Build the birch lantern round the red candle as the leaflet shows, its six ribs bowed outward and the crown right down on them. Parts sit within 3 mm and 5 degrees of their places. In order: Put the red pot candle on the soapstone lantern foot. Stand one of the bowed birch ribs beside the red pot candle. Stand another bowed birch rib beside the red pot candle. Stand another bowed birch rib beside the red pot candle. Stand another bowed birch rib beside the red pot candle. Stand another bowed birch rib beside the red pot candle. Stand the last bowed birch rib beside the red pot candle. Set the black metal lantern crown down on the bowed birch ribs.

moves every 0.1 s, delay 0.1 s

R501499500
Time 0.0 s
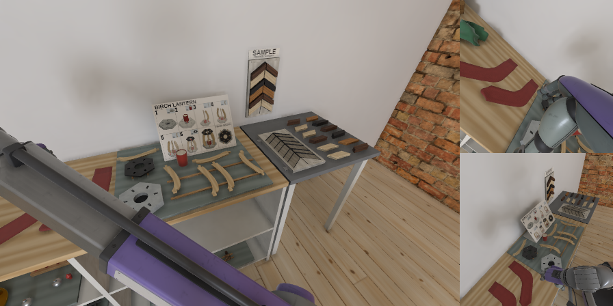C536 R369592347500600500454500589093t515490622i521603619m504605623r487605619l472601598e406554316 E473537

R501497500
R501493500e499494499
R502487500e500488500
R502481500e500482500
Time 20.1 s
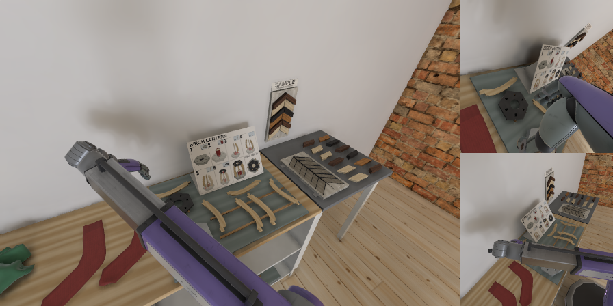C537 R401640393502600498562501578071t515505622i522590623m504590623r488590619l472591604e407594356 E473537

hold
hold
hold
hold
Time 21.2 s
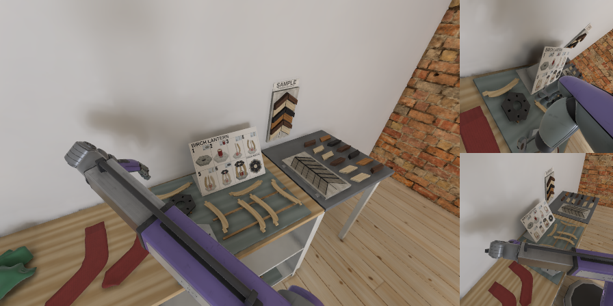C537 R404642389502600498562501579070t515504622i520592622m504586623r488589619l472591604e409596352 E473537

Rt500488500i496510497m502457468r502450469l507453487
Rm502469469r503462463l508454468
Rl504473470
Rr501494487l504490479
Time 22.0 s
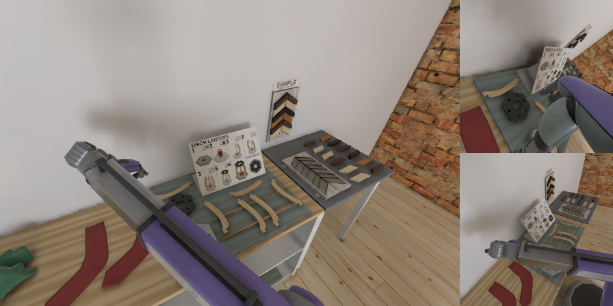C537 R404642390502600498561500579064t515490622i516602619m506536587r492532579l481533572e410597352 E473537

R509526521500483501500t500504500i499498501m500500501l501500499
R513536530501476501500t500502499i499497501
R515544536501471501500t500504500i500496501
R515547539501469501500t500506500i500495502
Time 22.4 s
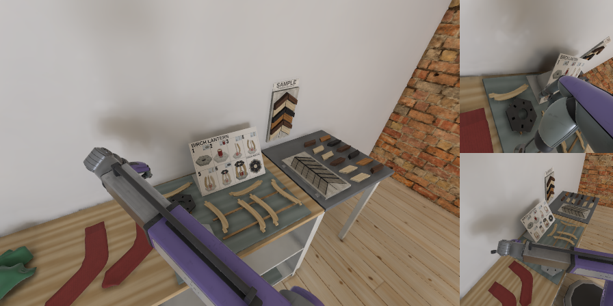C537 R408655400502600498536501593057t515495622i515598620m506536587r492531578l482532570e422610359 E473537

R516549540501469502500t500508500i500493502
R516549539501469502500t500509497i500491497
R516548539501468502500t500511490i500490492
R516548540501468502500t501512496i500489498m500500498r500500498
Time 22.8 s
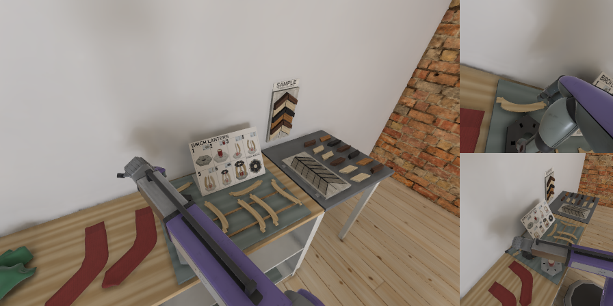C537 R414677417502600499491501600042t515505621i515589621m506536587r492531579l482532570e438628374 E473537

R517548540501469502500t500497503i500502502m500500499r500500499
R516547539501471502500t500497501i500501497
R514541533500476502500t499500492i500498489m500500501
R511533525500483501500t500508487i501492486
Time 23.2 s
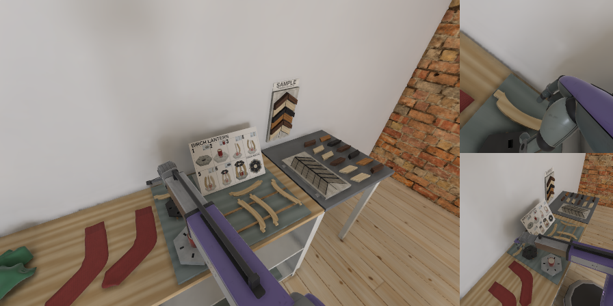C537 R420698434501600500449501586038t516508619i515586618m506536586r492531578l482532570e451646393 E473537

R507524516501491501500t501510489i501497493
R504516509501497501500t501505495i501496496
R503506503t501504498i501497498
Rt500505499i500494498m500500498r500500499l501500499
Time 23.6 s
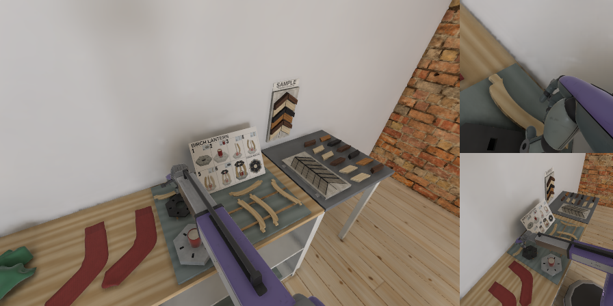C537 R422707440500600500439500579025t516518607i516579607m506536587r492531578l482532570e454653398 E473537

R501499499500500500500t500500499i500501500m500500499r499500500l500500501
Rt500500499i500500499m500501500l500500501
R501501499m500500501
R502506498500499500500i500499500
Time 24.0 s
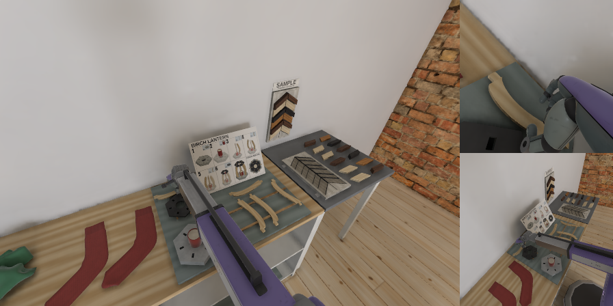C537 R422708440500600500439500579023t516519606i516577605m506536586r491531578l481532570e454653398 E473537

R503512497
R503514498r501500500
R502512498
R501511499
